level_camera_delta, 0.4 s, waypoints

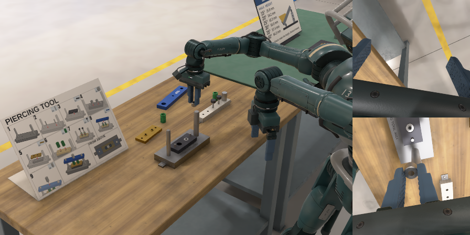R 67 851 1568, 0 100 0, -78 0 62, 18. L 246 753 1124, 0 100 0, 18 0 -98, 110. Base. Camera 1052, 0 51 86, 100 0 0

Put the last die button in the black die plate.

R449519443500500501482 L500500500500500500500
